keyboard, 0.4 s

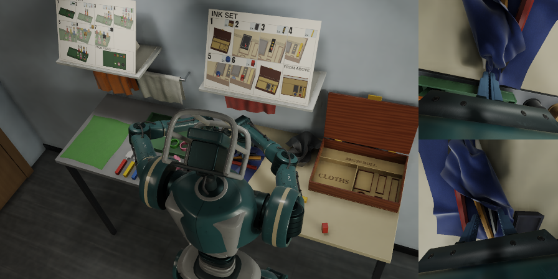R -53 1489 1195, 1 100 3, 21 -3 98, 42. L -204 1495 1231, 0 100 -1, -40 -1 -92, 2. Base. Camera 1512, -11 75 65, 99 15 0

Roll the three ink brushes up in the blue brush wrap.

R> f5 L> z2
